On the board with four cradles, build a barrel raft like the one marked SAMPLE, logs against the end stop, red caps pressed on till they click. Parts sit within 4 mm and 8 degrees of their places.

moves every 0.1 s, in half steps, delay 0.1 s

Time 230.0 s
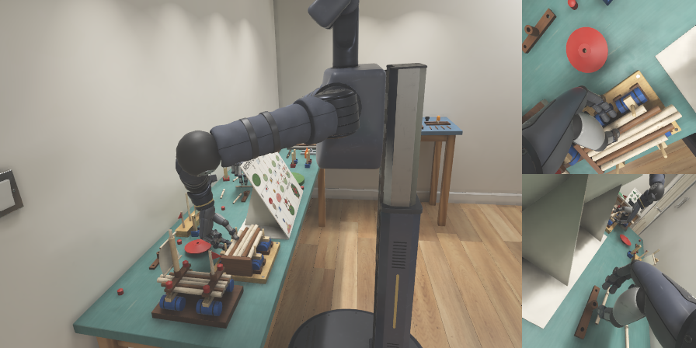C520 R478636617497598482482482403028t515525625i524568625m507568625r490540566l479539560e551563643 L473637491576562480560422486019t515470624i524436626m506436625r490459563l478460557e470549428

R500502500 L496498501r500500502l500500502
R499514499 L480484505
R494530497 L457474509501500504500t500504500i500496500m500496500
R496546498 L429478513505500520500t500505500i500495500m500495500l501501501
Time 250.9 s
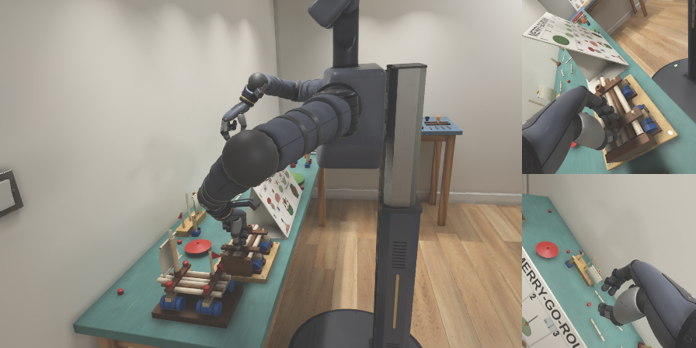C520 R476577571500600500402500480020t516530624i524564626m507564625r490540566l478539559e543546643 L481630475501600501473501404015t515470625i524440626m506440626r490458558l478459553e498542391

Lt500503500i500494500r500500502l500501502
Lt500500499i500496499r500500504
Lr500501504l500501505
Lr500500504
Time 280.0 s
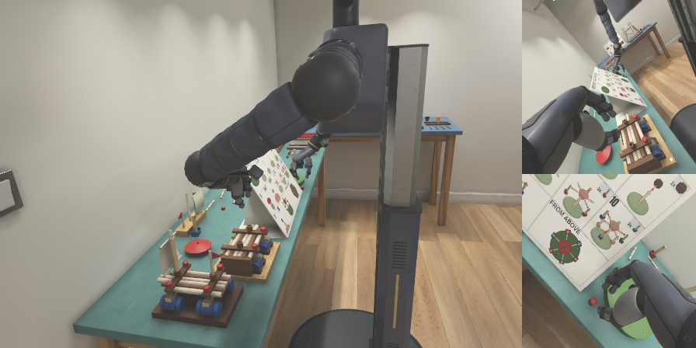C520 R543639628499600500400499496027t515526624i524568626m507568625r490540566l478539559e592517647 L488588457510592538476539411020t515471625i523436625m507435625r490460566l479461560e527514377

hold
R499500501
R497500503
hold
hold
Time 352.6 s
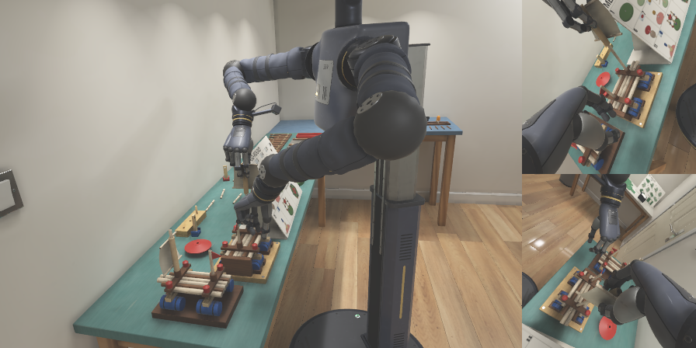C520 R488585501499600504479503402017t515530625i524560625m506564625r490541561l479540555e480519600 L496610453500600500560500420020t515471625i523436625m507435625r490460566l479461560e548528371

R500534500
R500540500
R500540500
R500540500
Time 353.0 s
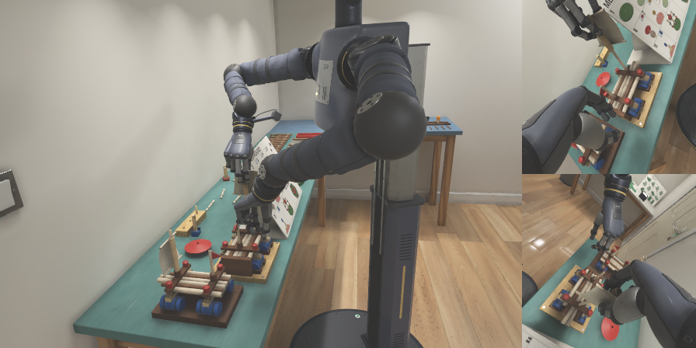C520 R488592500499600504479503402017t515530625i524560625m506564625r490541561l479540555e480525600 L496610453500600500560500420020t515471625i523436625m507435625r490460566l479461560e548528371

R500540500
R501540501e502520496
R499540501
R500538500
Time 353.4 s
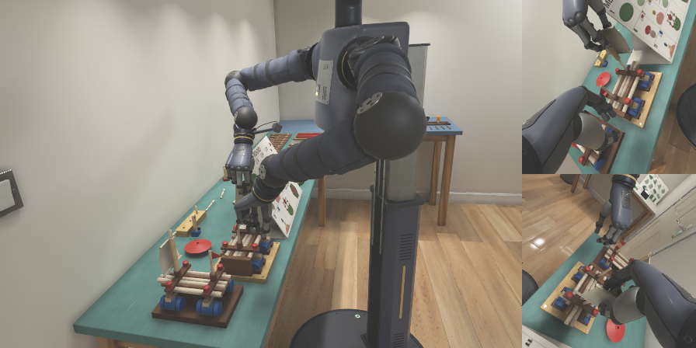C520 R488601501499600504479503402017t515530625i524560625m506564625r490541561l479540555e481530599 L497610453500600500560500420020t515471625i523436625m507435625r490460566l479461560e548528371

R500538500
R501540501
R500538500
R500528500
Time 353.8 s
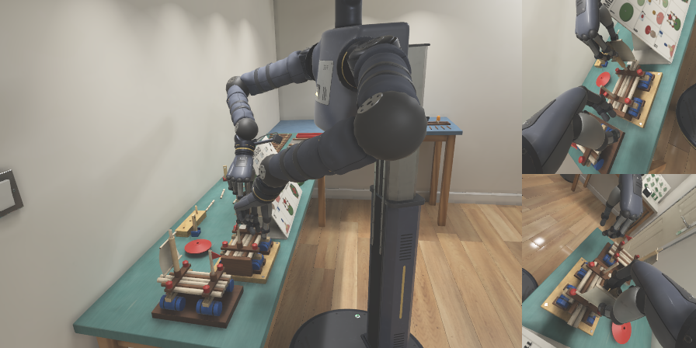C520 R488610501500600504478504402017t515530625i524560625m506564625r490541561l479540555e482536598 L496610453500600500560500420020t515471625i523436625m507435625r490460566l479461560e548528371

R500516500t500505499i500498500m500497499
Rt500502500i500499500m500499500
Rt500499500i500501500m500501500
Rt500498500i500503500m500502500
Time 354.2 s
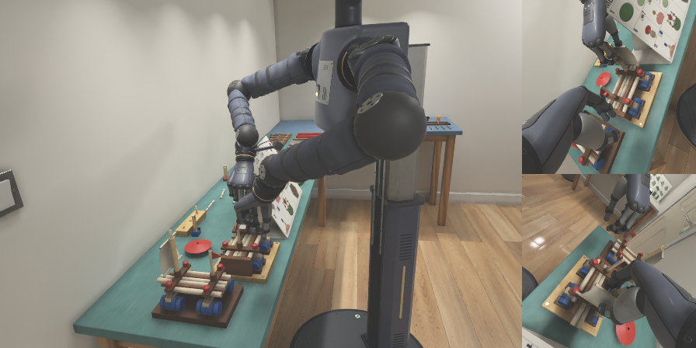C520 R488613500499600503479503402018t515529625i524560626m506564625r490541561l479540555e482537598 L496610453500600500560500420020t515471625i523436625m507435625r490460566l479461560e548528371

Rt500497500i500504500m500504500
Rt500496500i500505500m500505500
Rt500494500i500509500m500507500r500500502l500500502
Rm500504500l500499503
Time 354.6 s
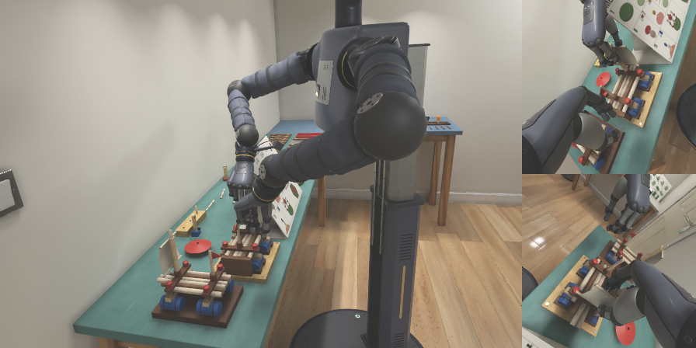C520 R488613500499600504478503402026t515526625i524564626m506569626r490541561l479540555e482537598 L496610453500600500560500420020t515471625i523436625m507435625r490460566l479461560e548528371

hold
Rr500500502l501499502
Rr500500502
Rr500500502l500500502
Rl500500501
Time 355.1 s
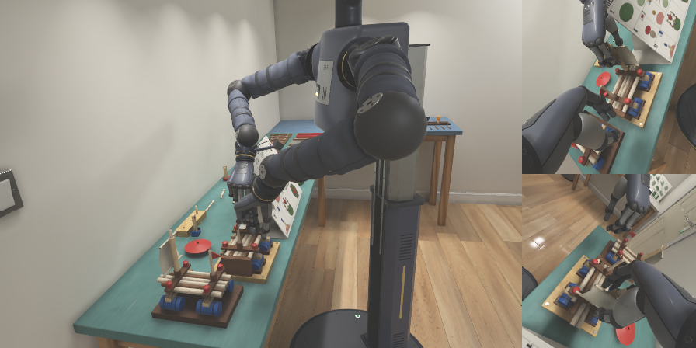C520 R488613501499600504478503402035t515522625i524571626m506572625r490540566l479539560e482537598 L496610453500600500560500420020t515471625i523436625m507435625r490460566l479461560e548528371

Rr500499501
Rr500499501
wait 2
R500474500 L503488476t500508500i500492501m500492500
R500444500 L507474451t500515500i500485501m500485500
R502418496e487446504 L512466433
R505406488t500498500i500503500m500502500e482436495 L514462426
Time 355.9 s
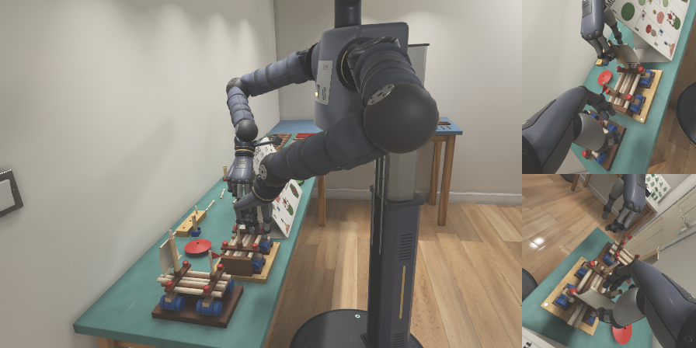C520 R488607501499600503478503402035t515522625i524571626m506572625r490540566l479539560e482534599 L497607448500600500560500420033t515477625i523429626m507428626r490460566l479461560e553524369

R508406458t500493500i500508500m500507500 L509468435
R509414427m500507500 L505478455
R510422410 L501488475
R512428411
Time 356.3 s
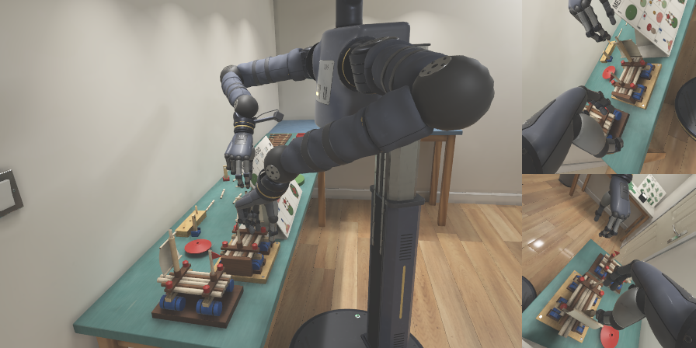C520 R490585489499600503479503402047t515516625i524578626m506578626r490540566l479539560e474520585 L499600434500600500560500420050t515486625i523421626m507420625r490460566l479461560e567517367

R511444431e480466427
R508460452e488474448
R504480478e494484476
R500494494e499496493
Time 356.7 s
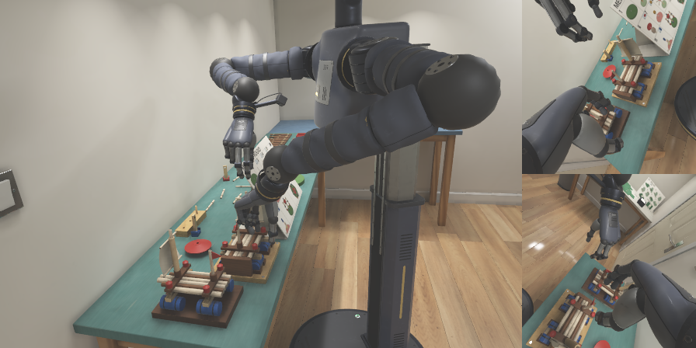C520 R492574475499600504479504402049t515515625i524579626m506579626r490540566l479539560e471514573 L499600433500600500560500420050t515486625i523421626m507420625r490460566l479461560e567518367

hold
hold
hold
hold
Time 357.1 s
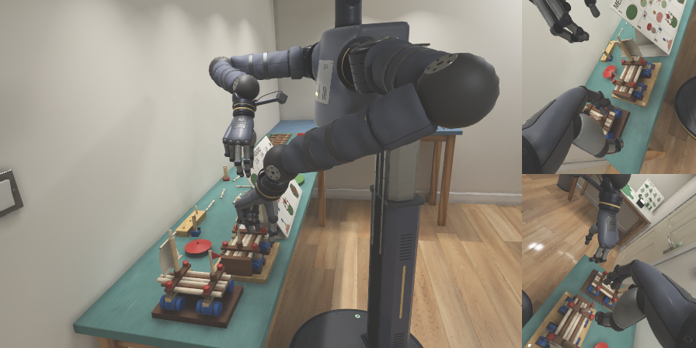C520 R491574475499600504478503402049t515515625i524579626m506579626r490540566l479539560e471515573 L499600433500600500560500420050t515486625i523421626m507420625r490460566l479461560e567517367

hold
hold
hold
hold
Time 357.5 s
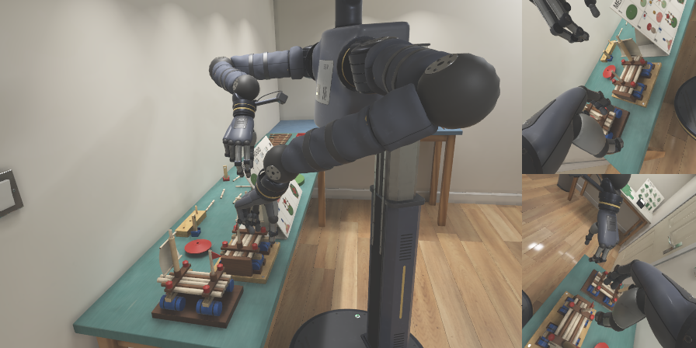C520 R492574475499600504479503402049t515515625i524579626m506579626r490540566l479539560e471515573 L499600433500600500560500420050t515486625i523421626m507420625r490460566l479461560e567517367

hold
hold
hold
hold
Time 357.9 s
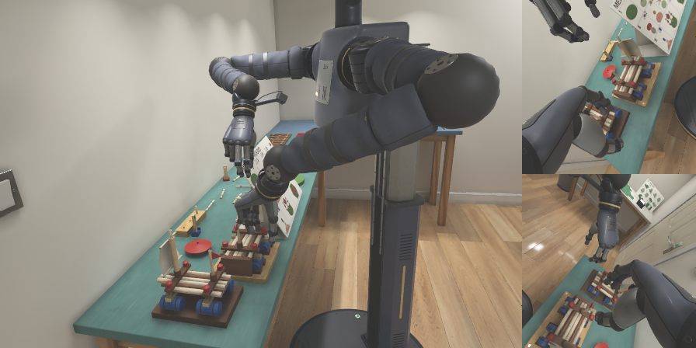C520 R491574475499600504479503402049t515515625i524579626m506579626r490540566l479539560e471515573 L499600433500600500560500420050t515486625i523421626m507420625r490460566l479461560e567517367

done
